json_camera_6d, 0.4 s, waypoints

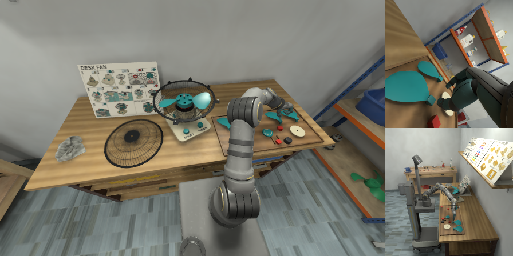R 517 -72 723, 37 66 66, 92 -35 -16, 17, tips 13 18 104, 13 61 106, 5 36 63. Base. Head -9 53. Camera 607, 0 -61 -79
{"arm": {"position": [0.517, -0.072, 0.723], "rotation": [-0.126, -0.664, 0.737, 0.922, -0.353, -0.160], "gripper": 0.017, "thumb": [0.013, 0.018, 0.104], "index": [0.013, 0.061, 0.106], "middle": [0.005, 0.036, 0.063]}, "base": [0.000, 0.000, 0.000], "head": [-0.148, 0.919]}

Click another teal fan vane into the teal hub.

{"arm": {"position": [0.517, -0.049, 0.755], "rotation": [-0.124, -0.657, 0.743, 0.919, -0.359, -0.164], "gripper": 0.018, "thumb": [0.013, 0.018, 0.104], "index": [0.013, 0.060, 0.106], "middle": [0.005, 0.036, 0.062]}, "base": [0.000, 0.000, 0.000], "head": [-0.149, 0.918]}
